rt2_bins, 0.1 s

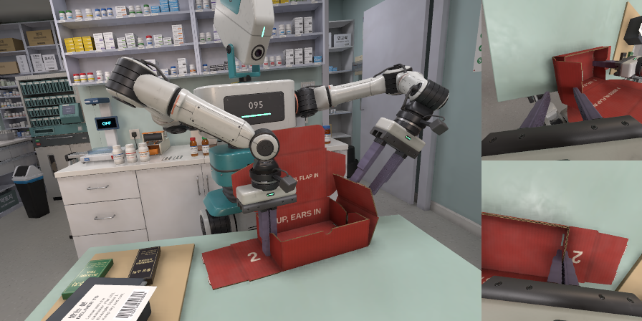R 414 -99 875, -4 0 -100, -1 -100 0, 3. L 415 182 984, -21 -51 -83, 0 -85 53, 60. Base. Camera 938 -318 1242, -92 29 -24, 32 94 -9

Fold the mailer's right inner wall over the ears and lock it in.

0 128 128 128 128 128 128 255 127 114 122 128 128 128 136 128 128 128
